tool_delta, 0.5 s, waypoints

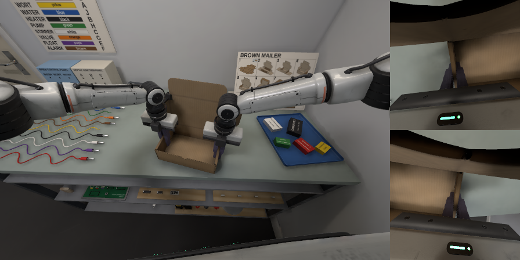R 96 498 306, 0 100 1, 96 0 -27, 9. L -132 494 370, 1 100 1, 96 0 -27, 9. Base. Head -6 48. Camera 516, 0 74 67, 100 0 0

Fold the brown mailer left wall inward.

R501501480500499500492 L498498480500498499491 B500500500
